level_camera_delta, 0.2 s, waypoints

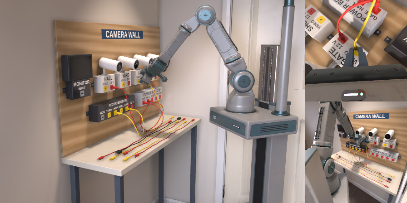R -64 244 1924, -43 46 77, -32 72 -61, 11. Base. Camera 542, 0 19 98, 100 0 0

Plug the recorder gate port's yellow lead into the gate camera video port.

R488499506500499501489 B500500500
